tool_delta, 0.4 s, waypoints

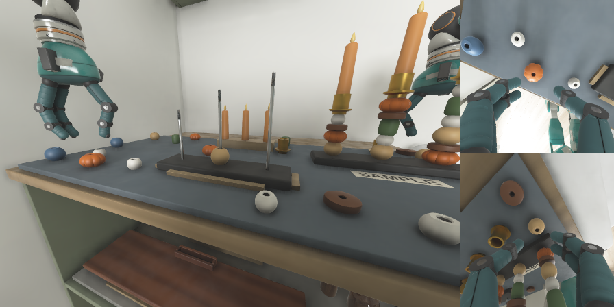R 463 43 353, -15 96 -22, 59 -9 -80, 43, tips 0 -31 146, 12 29 147, -12 30 147. L -295 38 314, 0 100 0, 100 0 7, 52, tips 0 35 146, 12 -34 147, -12 -34 147. Base. Head -4 16. Camera 131, 0 27 96, 100 0 0

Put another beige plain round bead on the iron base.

R512499553500501500499t500500500i500500500m500500500 L500500500t500499500i500500500m500500500 B500500500
